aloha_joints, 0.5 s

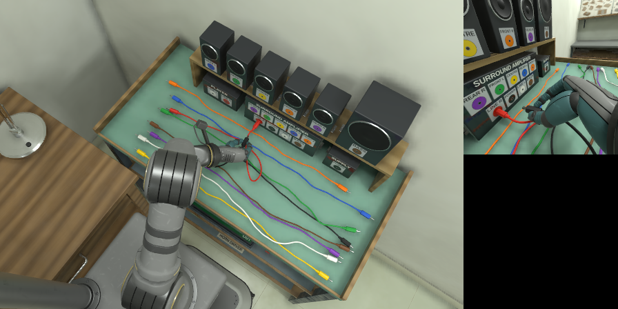R joints -12 35 18 126 75 -62 35, 500 65 73, 76 8 -65, 14 -99 3, 3, tips 13 27 105, 14 48 105, 6 38 54. Torso joints 588. Base. Camera 111 -148 1062, 32 21 -92, 56 -83 0
[-0.207, 0.605, 0.307, 2.196, 1.308, -1.086, 0.617, 0.04, 0.013, 0.027, 0.105, 0.014, 0.048, 0.105, 0.006, 0.038, 0.054, 0.588, 0.000, 0.000, 0.000]

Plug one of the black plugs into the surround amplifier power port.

[-0.186, 0.862, 0.243, 1.845, 1.407, -1.121, 0.525, 0.00, 0.014, 0.033, 0.103, 0.014, 0.044, 0.104, 0.006, 0.037, 0.054, 0.589, 0.000, 0.000, 0.000]
